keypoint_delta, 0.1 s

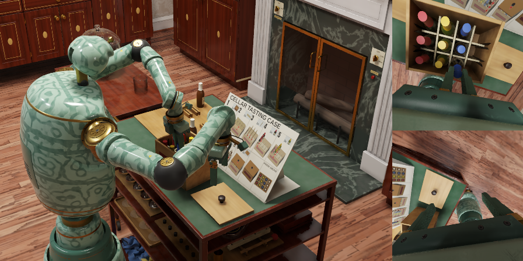R 78 1032 1451, -1 100 0, -34 0 -94, 110. L -66 1119 1761, 10 99 8, 63 0 -78, 18. Base. Camera 2072, 0 51 86, 100 0 0

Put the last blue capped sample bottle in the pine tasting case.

R500500500 L499524500490501514512501486 B500500500
